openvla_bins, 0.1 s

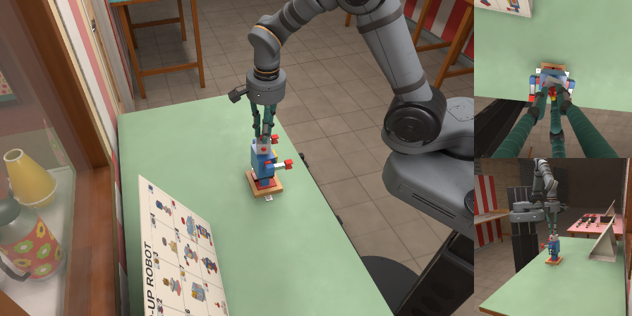R 77 -67 1008, 2 71 71, -91 -28 30, 20. Base. Camera 881, -3 -71 -71

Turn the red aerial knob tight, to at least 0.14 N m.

127 131 132 128 157 158 0 128 128 128
